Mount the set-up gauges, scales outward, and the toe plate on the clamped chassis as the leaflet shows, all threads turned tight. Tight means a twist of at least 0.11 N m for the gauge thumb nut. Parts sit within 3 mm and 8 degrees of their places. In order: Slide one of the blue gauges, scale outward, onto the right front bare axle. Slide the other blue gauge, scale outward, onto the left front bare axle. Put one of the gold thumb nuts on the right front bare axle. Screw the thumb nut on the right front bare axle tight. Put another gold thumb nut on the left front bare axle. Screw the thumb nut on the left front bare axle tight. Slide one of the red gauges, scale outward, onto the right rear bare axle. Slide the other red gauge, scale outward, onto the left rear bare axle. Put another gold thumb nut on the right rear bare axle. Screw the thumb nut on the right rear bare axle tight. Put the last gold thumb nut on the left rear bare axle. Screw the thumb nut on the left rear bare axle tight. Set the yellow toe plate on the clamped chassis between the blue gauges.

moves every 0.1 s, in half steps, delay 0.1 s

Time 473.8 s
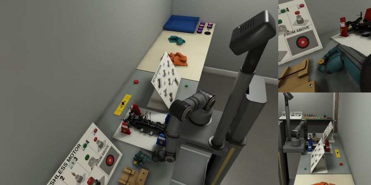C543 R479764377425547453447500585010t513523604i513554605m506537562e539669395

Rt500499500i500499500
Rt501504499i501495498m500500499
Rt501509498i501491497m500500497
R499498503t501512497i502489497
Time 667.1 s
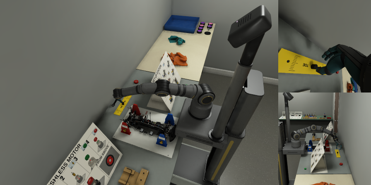C543 R447750497527594521438500579035t513516605i518563605m503563605e523677446

R516528510
R516532510
R513534509500500500500
R511534510
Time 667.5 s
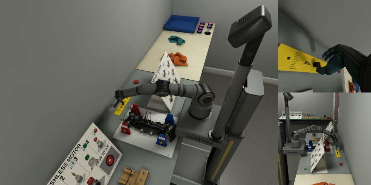C543 R449756498527594521439500579035t513516605i518563605m503563605e522678446

R509530509
R508524507
R507516506
R504508503
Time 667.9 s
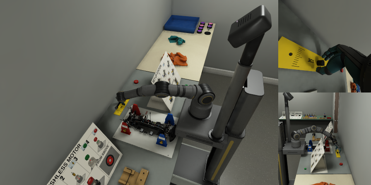C543 R451760500527594521439500579035t513516605i518563605m503563605e522680446

hold
hold
Rt500506500i500496500m500495500
hold
R501500502t500505500i500496500m500495500
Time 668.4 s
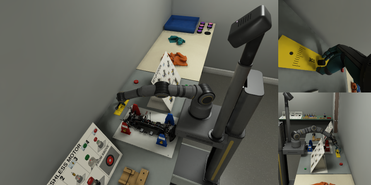C543 R451761500527594521439500579030t513519605i518561605m503561605e522680446

Rt500505500i500496500m500495500
Rt500505500i500496500m500495500
Ri500496500m500495500
Rt500505500i500496500m500495500
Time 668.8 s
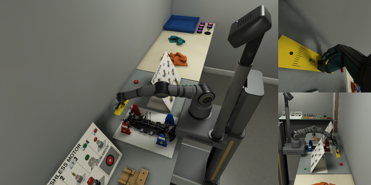C543 R451761500527594521439500579020t513524605i518556605m504555605e522680446

Rt500505500i500496500m500495500
Rt500501500i500496500m500495500
Rt500504498i500498499m500499499
Rt501512496i500495498m500498498
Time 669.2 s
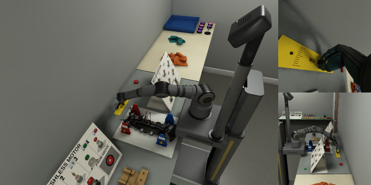C543 R451761500527594521439500579013t513526605i518553606m503551606e522680446

Rt502519493i499491496m500496497
R501494502i499490497m500494498
R501486502t501511496i499493498m500496498
R501474502
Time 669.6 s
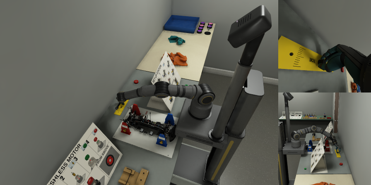C543 R451761500527594521439500579011t513529604i518553605m503551605e522680446

R500460500
R500456500
R500462500
R503476501t501512496i500491497
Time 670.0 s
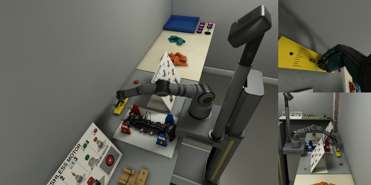C543 R451755500526594521439500579011t513528604i517553605m503551605e523676446

Rt501514495i500490497m501495498
Rt501516495i500489497m501494498
R501498502
hold
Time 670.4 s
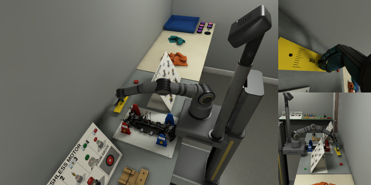C543 R451753500527594521439500579011t513529604i518552605m503551605e523675446

Ri499490496
R501488497
R505472491
R510440480
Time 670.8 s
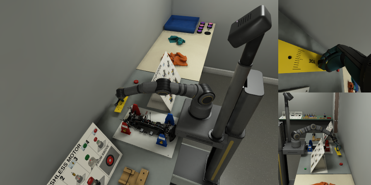C543 R451752499527594521439500579011t512528604i518552605m504551605e524673445

R516406468501502502500
R518380458
R522368452501502502500
R524370449501502502500
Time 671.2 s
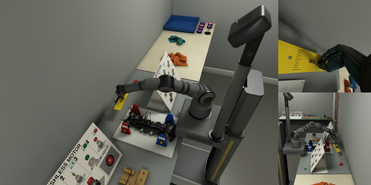C543 R453735493526594521439499579011t512528604i518552605m504551605e530661441

R531378443499502503500
R544404433499504503500
R563438417
R584470405
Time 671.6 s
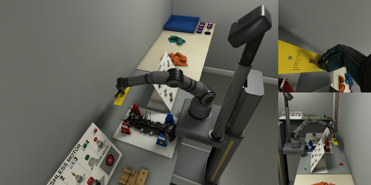C543 R458717484524595521440498580011t512528604i518552605m504551605e538651437

R598490403500502500500t503516494
R609498407501502502500e596446474
R614502409501504502500
R617506411
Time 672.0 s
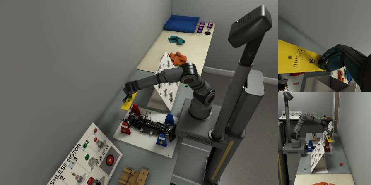C543 R474713467523595521441497581011t513529604i518552605m504551605e554640431

R616512414500504500500
R617518416
R617522416500502500500
R617524416501502502500
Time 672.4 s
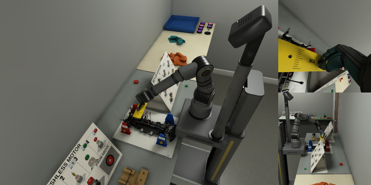C543 R495715451522595520443496582010t513529604i518552605m504551605e570633434

R618524418
R615524421501504502500
R608526425
R588532438
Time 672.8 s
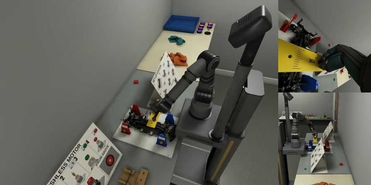C543 R516719436521596521443494582010t513529604i518552605m504551605e578630441

R560540458500502500500
R533542480
R514536491
R504524498
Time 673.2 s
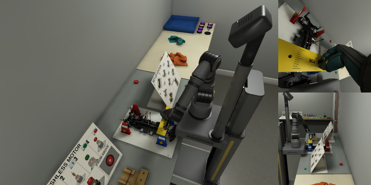C543 R528726427520596521444494583010t513529604i518552605m504551605e579631439

Rt503513495i499492497
Rt502511497i499493498m500496498
hold
hold
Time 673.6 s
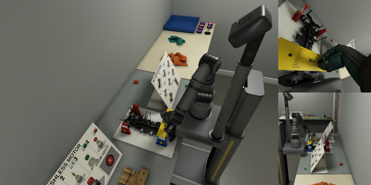C543 R529729427520596521444494583011t514528604i518552605m504550605e578631436

hold
R498502505493498494500
R499506507489496490500
R499508507489496490500
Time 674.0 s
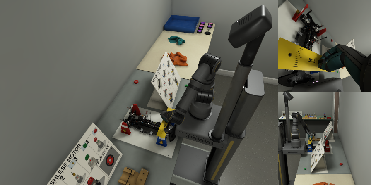C543 R529729427522596519444496583011t514528605i518552605m503550605e578631437

R498510505
R499510503
R499508503
R499506503
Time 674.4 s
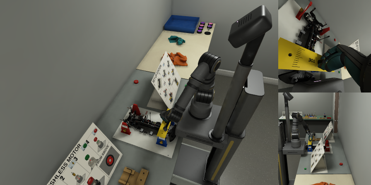C543 R529731427525596516443502582011t514528605i518552605m503550605e578631437

R499506503
R498508501
R500510500
R500510500
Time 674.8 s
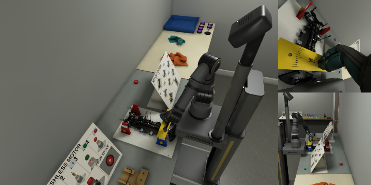C543 R529732427525596516443502582011t514528605i518552605m503550605e577631436

R501510502
hold
R499502503
hold
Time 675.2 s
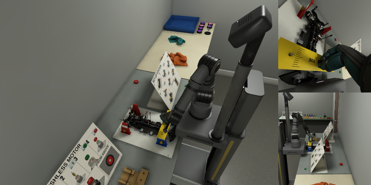C543 R529734427525595516443501582011t514528605i518552605m503550605e577632435

hold
Rt500506498i500496499m500498499
Rt501500500i500499500m500499500
Rt500499500i500501500m500501500
Rt500499500i500502500m500502500
Rt500498500i500503500m500503500
Rt500498500i500503500m500503500
Rt500491500i500508500m500508500
Rt500491500i500508500m500509500
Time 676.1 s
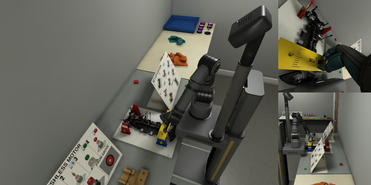C543 R529734427525596516443502582017t513525605i518556605m503554605e577632435

Ri500505500
hold
Rt499499500
hold
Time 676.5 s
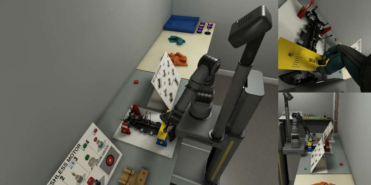C543 R529734427525596516443502582034t513516605i518563605m503563605e577632435

R499494503
R499482503
R499460503
R501436502
R501418502
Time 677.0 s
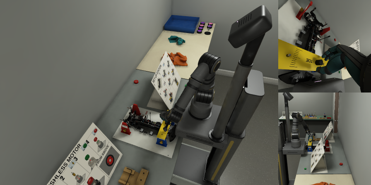C543 R529730427525596516443502582034t512516605i518563605m503563605e578631437

R499412503
R499420503
R499438503
R499460503
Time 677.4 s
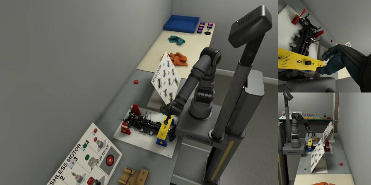C543 R529715427525596515442502582034t512516605i518563605m503563605e582630448

hold
hold
hold
hold
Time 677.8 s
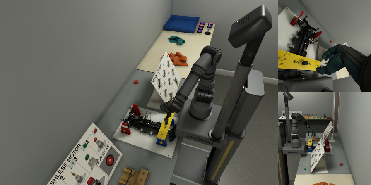C543 R529711427525596516443502582034t512516605i518563605m503563605e583630451

hold
hold
R499500503
hold
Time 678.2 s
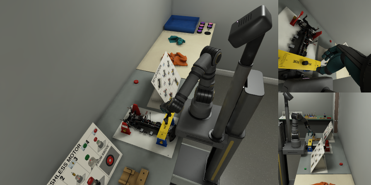C543 R529712427525596516443502582034t512516605i518563605m503563605e583630451

hold
hold
hold
hold
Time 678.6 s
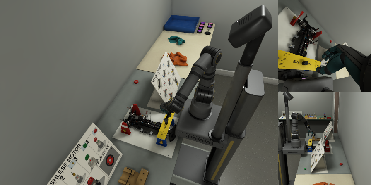C543 R529712427525596516443501582034t512516605i518563605m503563605e583630451

done
